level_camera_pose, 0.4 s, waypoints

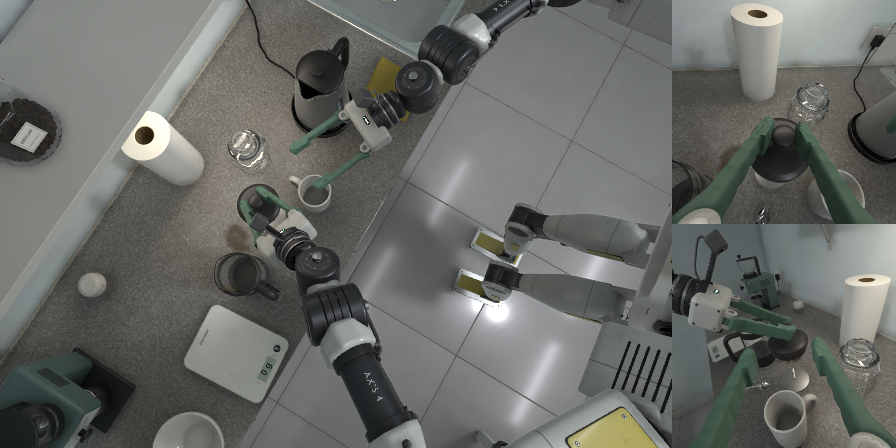R -53 793 231, -82 26 -51, -53 0 85, 71. L -164 828 165, -54 57 62, 75 0 66, 25. Camera 1012, 0 99 14, 100 0 0
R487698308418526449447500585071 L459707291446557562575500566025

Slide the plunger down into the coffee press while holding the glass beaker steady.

L459707291446557561575500566065
